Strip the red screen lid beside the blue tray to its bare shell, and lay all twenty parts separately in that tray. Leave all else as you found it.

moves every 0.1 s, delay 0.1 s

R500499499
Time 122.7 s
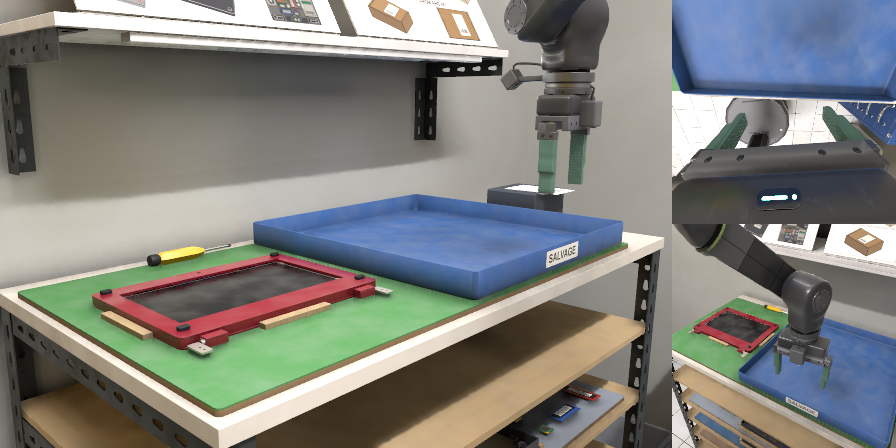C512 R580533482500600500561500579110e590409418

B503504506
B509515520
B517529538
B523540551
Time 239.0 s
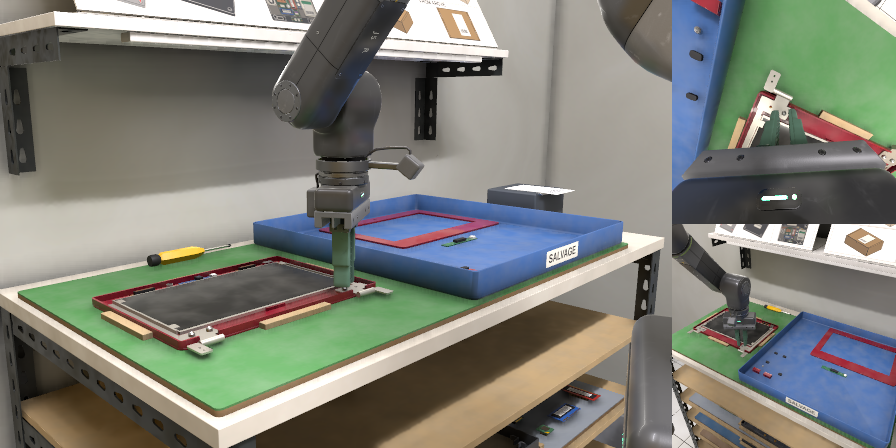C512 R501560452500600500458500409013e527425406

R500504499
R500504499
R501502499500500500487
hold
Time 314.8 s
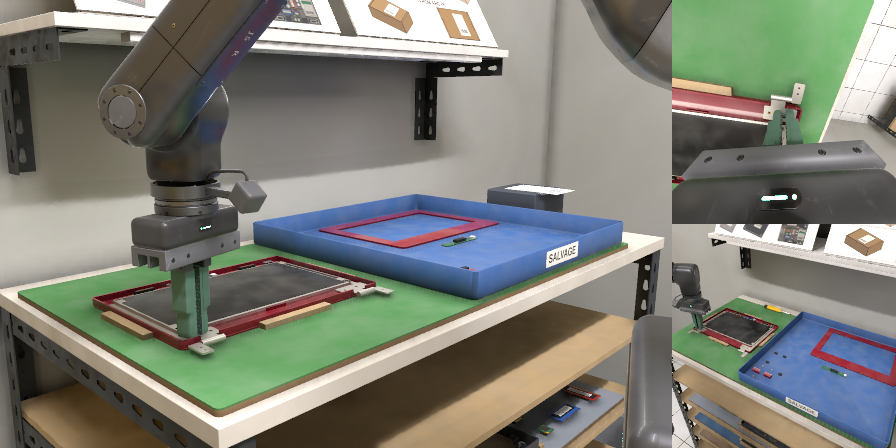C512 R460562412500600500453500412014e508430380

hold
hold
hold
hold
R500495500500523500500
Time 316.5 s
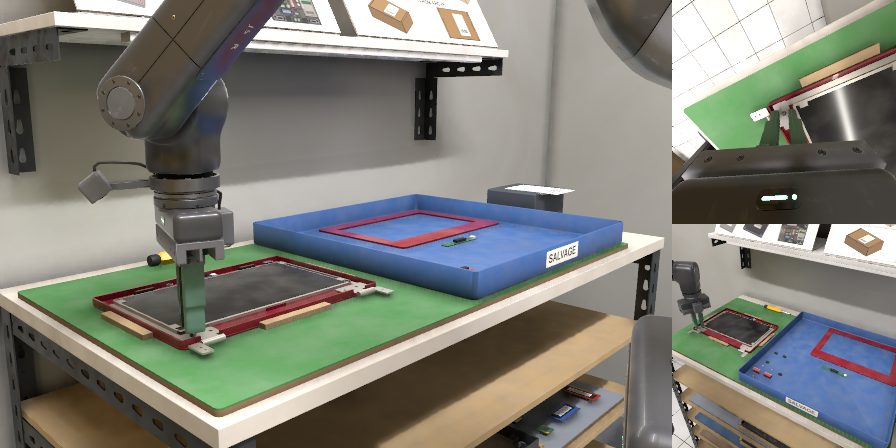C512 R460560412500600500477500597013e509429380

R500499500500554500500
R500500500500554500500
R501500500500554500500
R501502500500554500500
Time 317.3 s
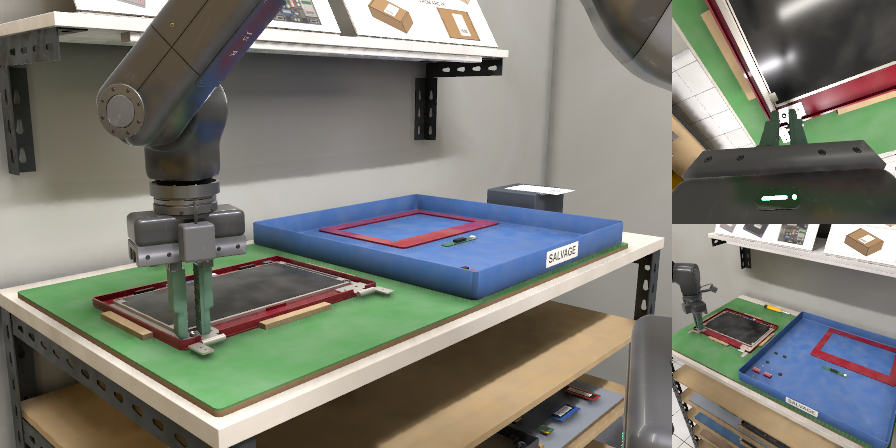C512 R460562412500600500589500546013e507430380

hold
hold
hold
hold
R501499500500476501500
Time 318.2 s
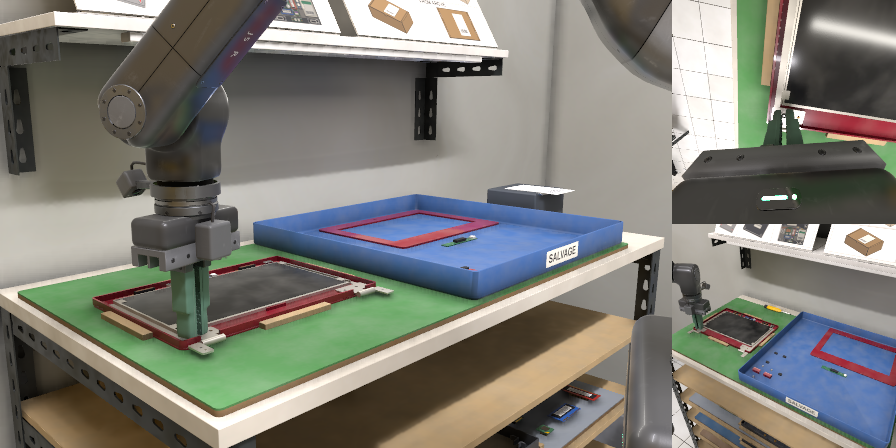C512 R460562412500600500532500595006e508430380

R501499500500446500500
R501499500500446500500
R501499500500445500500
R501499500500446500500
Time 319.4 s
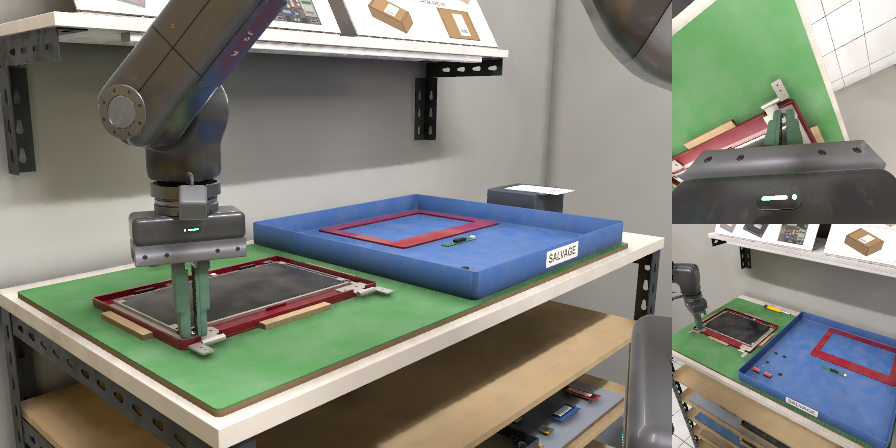C512 R460562412500600500417500444006e508430380

R501499500500450500510
R501499500500469500507
R501499500500489500500
hold
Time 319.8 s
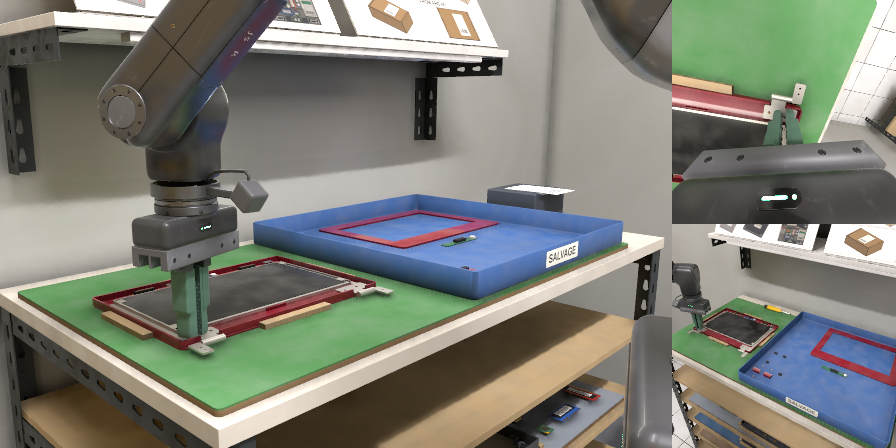C512 R460562412500600500453500411016e508430380

hold
hold
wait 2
R501496500500523500500
R500493500500546500500
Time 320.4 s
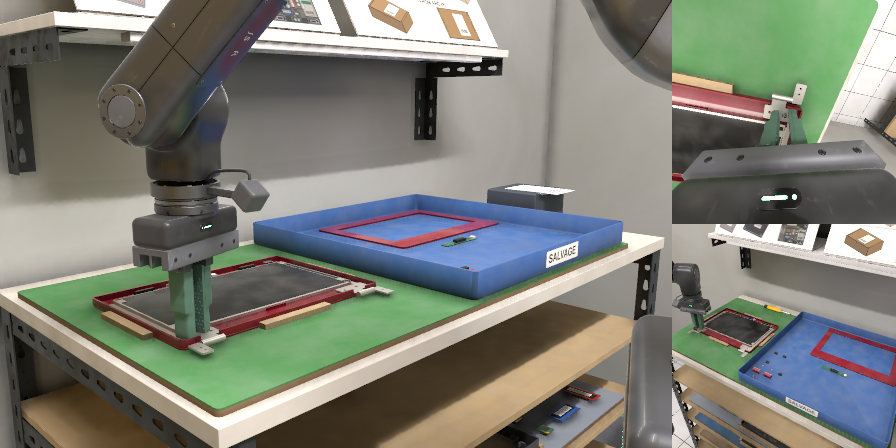C512 R460562412500600500449500414013e508430380

R500494500500554500500
R501498500500554500500
R501500500500554500500
R501500500500554500500
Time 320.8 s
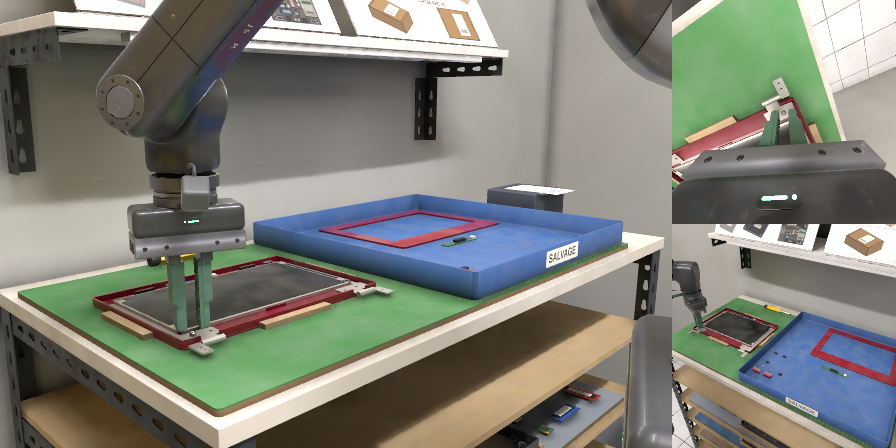C512 R460560412500600500402500478013e509429380

R501499500500554500500
R501499500500554500500
R501499499500554500500
R501500499500554500500
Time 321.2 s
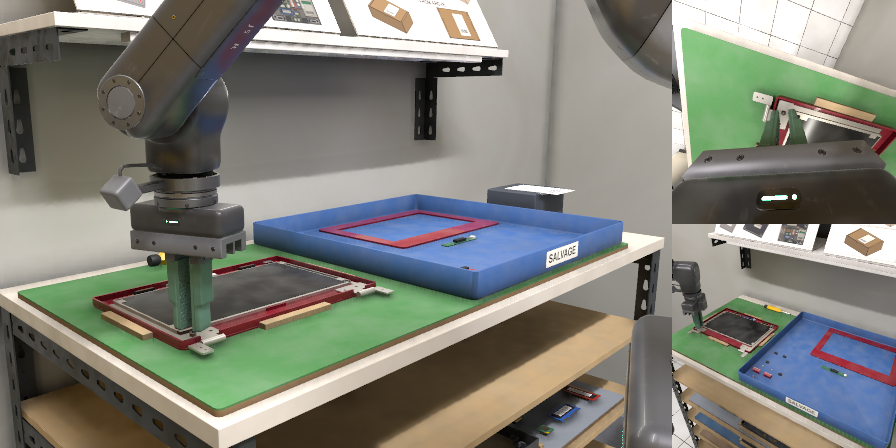C512 R460560412500600500418500558013e509429380

R501499500500554500500
R501499500500554500500
R501499500500554500500
R501500500500554500500
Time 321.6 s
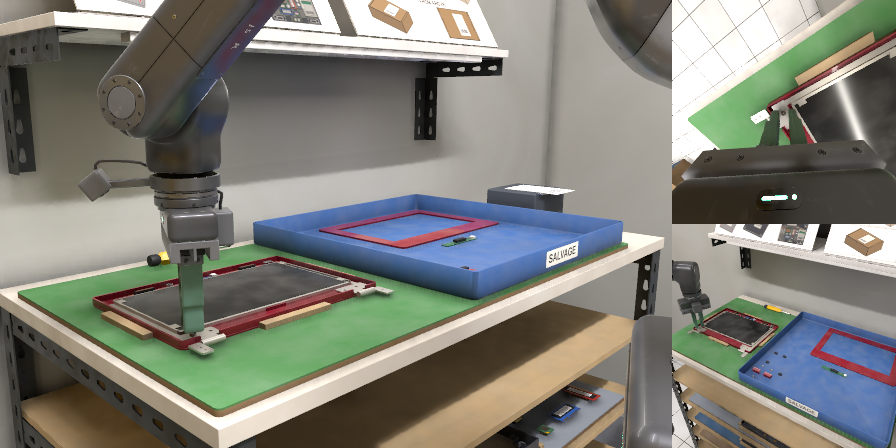C512 R460560412500600500488500599013e509429380

R500500500500554500500
R500500500500554500500
R501502499500554500500
R501504499500550500500
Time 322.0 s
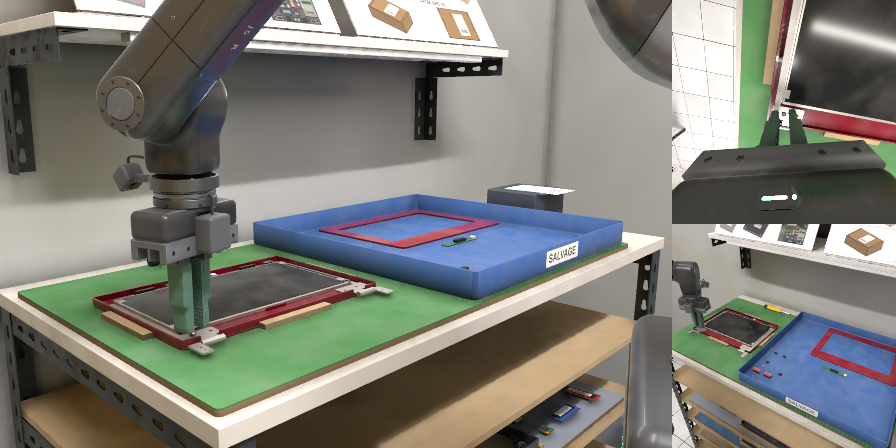C512 R460561412500600500565500576013e508429380

R501503500500531500500
R501501500500510500487
hold
R501500499500500501500
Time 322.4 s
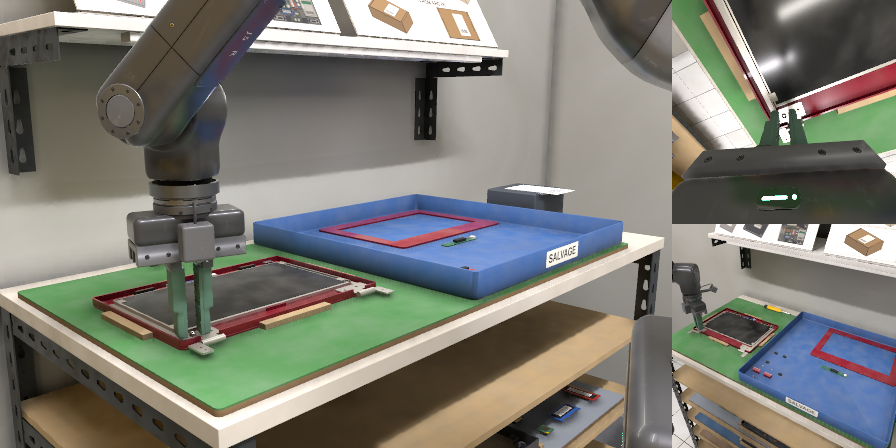C512 R460562412500600500589500547013e508430380

hold
hold
hold
R501500500500477500500
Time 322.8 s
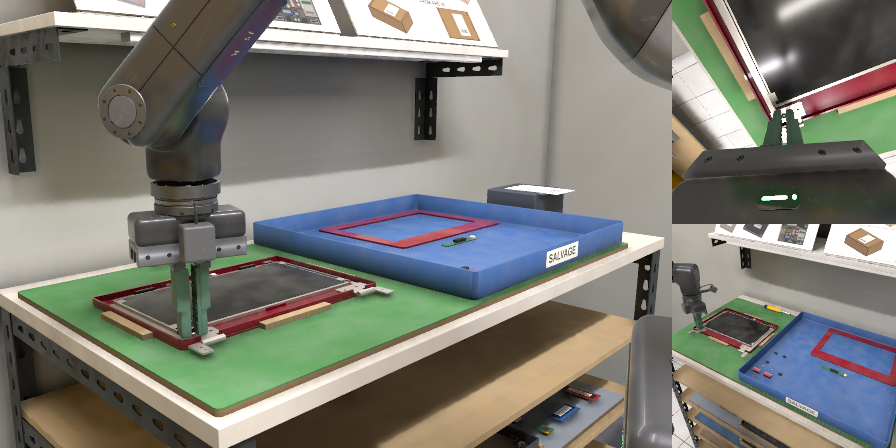C512 R460562412500600500589500546006e508430380

R501500500500454500500
R501500500500447500500
R501500500500446500500
R501500500500446500500
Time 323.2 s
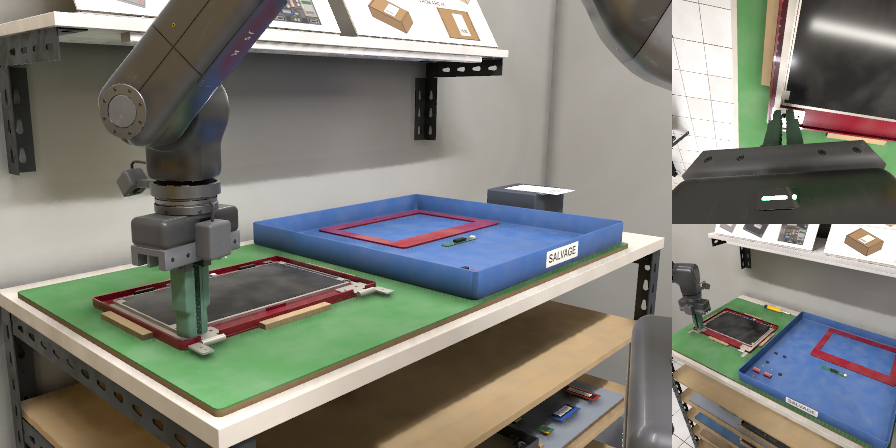C512 R460562412500600500532500595006e508430380

R501500500500446500500
R501500500500446500500
R501500500500445500500
R501500500501446500500
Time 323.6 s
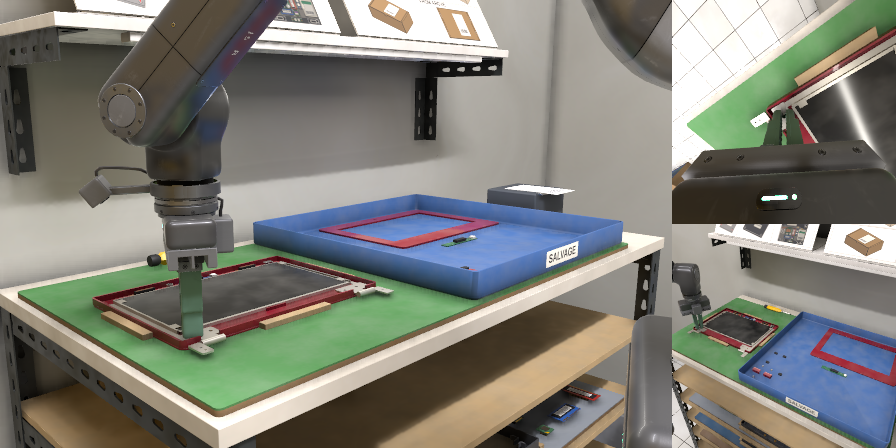C512 R460562412500600500451500587006e508430380

R501500500501446500500
R501500500500446500500
R501500500500446500500
R501500500500446500500
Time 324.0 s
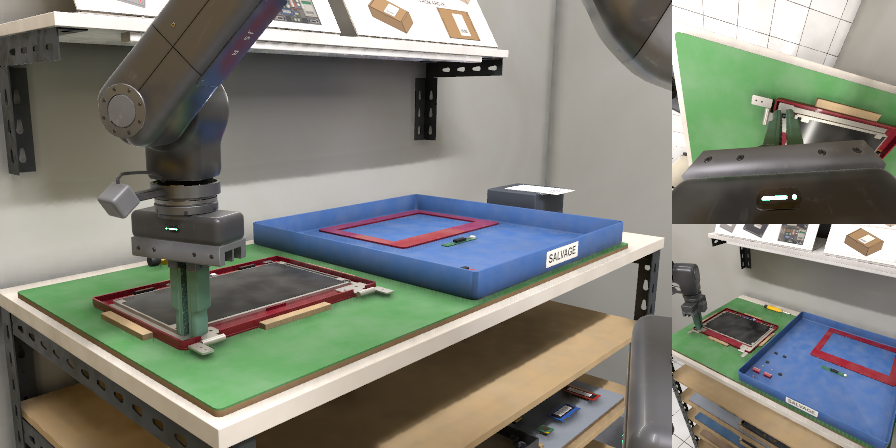C512 R460562412500600500403500523006e508430380

R501500500500446500500
R501500500501446500500
R501500500501446500500
R501500500500446500500
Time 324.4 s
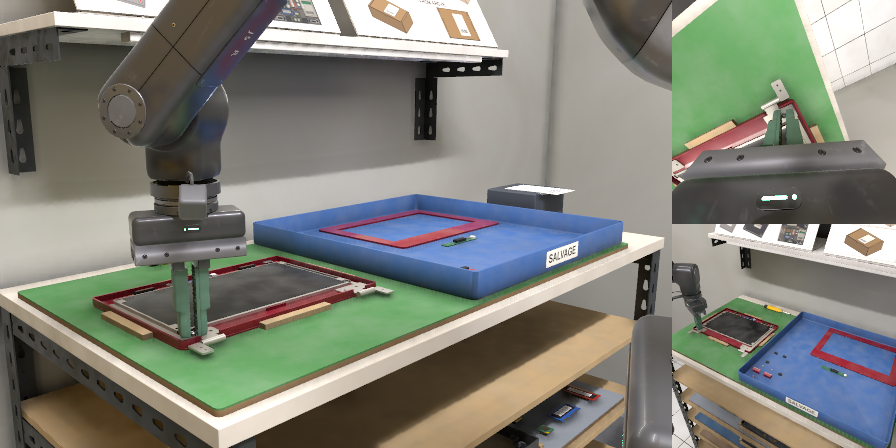C512 R460562412500600500417500444006e508430380

R501500500500449500510
R501500500500469500507
R501500500500490500500
hold
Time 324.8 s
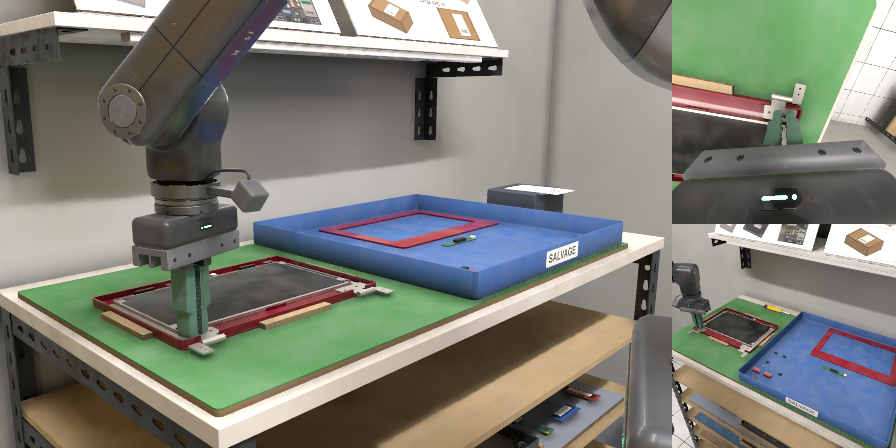C512 R460562412500600500453500412010e508430380

R500500500500500500500
R500499500
hold
hold
R501496500500523500500
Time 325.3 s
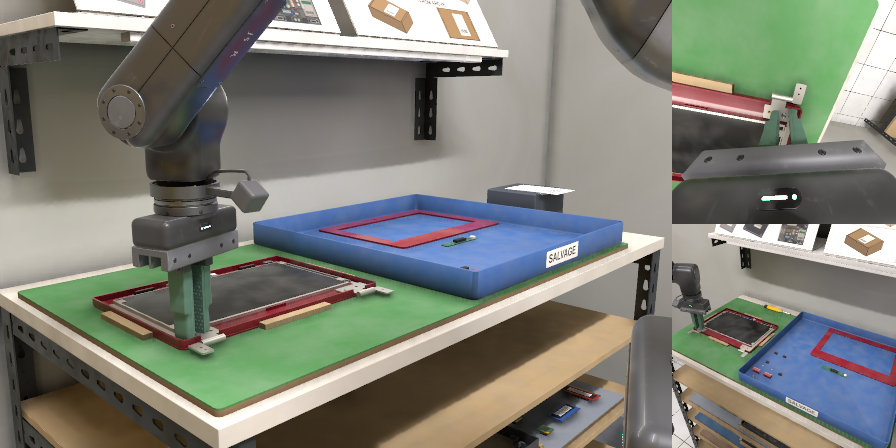C512 R460562412500600500453500412013e508430380

R501493500500546500500
R501494500500553500500
R501498500500554500500
R500500500500554500500
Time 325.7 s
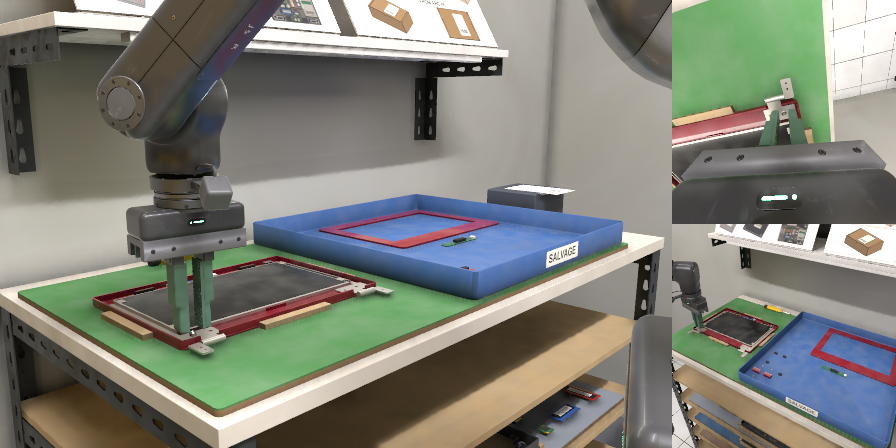C512 R460560412500600500409500458013e509429380

R501500500500554500500
R501499500500554500500
R501499500500554500500
R501499500500554500500
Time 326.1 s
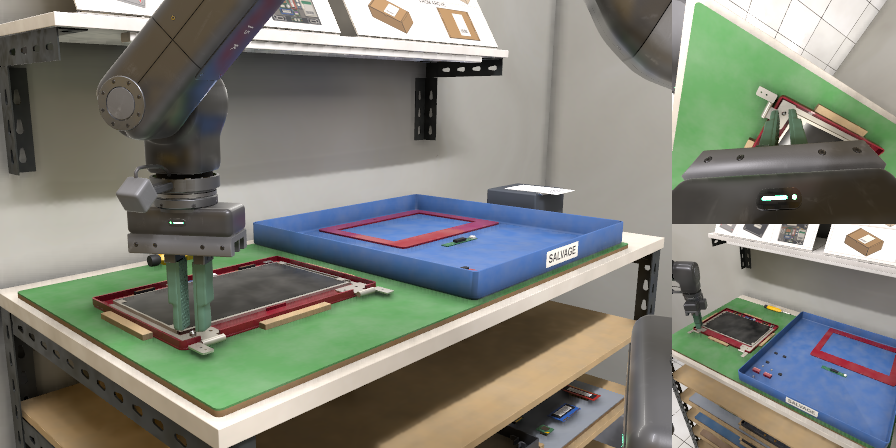C512 R460560412500600500408500539013e509429380

R501499499500554500500
R501499499500554500500
R501500500500554500500
R501500500500554500500
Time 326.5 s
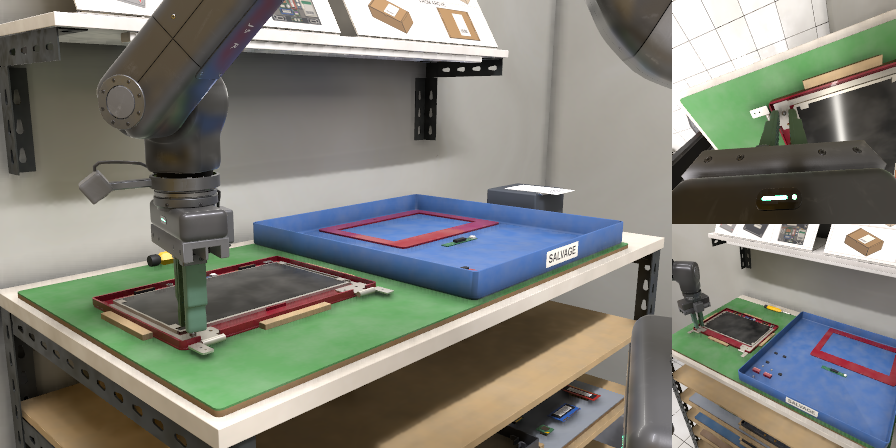C512 R460560412500600500467500594013e509429380

R500499500500554500500
R500499500500554500500
R501500500500554500500
R501502500500554500500
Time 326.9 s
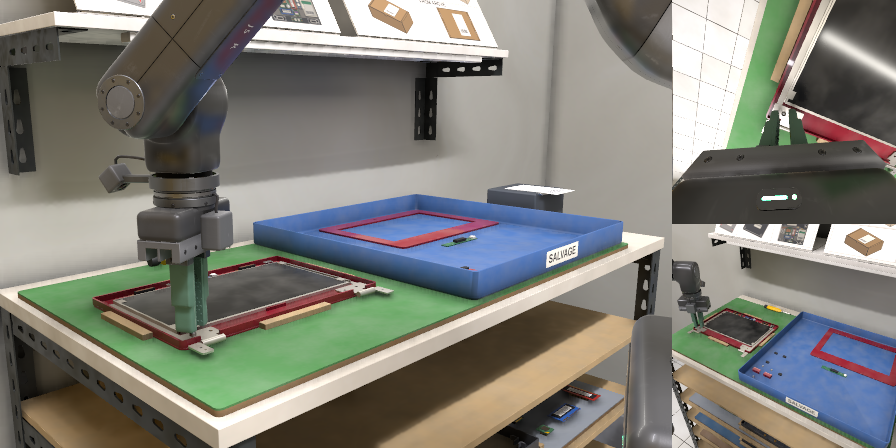C512 R460560412500600500548500588013e509429380

R501504500500550500500
R501503499500531500500
R501501499500511500487
hold
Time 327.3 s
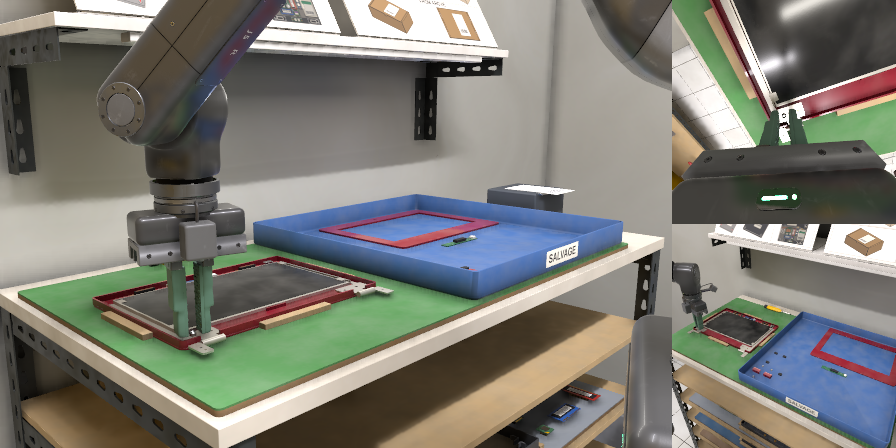C512 R460562412500600500588500547013e508430380

R501500500
hold
hold
hold
hold
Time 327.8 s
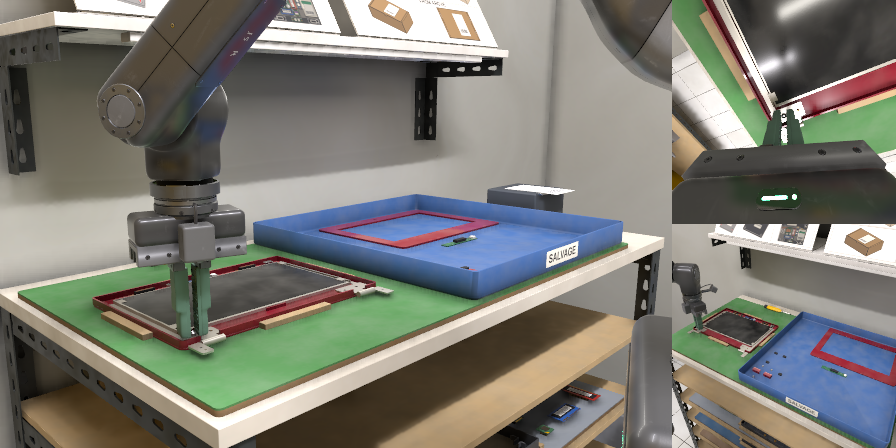C512 R460562412500600500589500546006e508430380

hold
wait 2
R501499500500477500500
R501499500500454500500
R501499500500447500500
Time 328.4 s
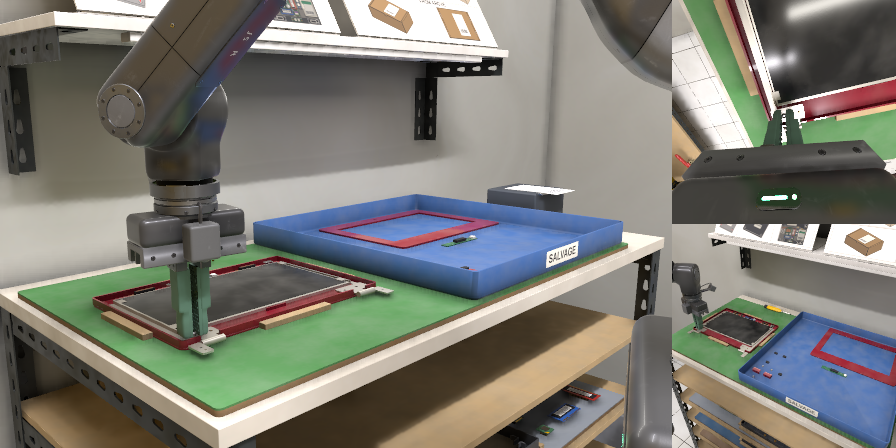C512 R460562412500600500567500574006e508430380

R501499500500446500500
R501499500500446500500
R501499500500446500500
R501499500500446500500
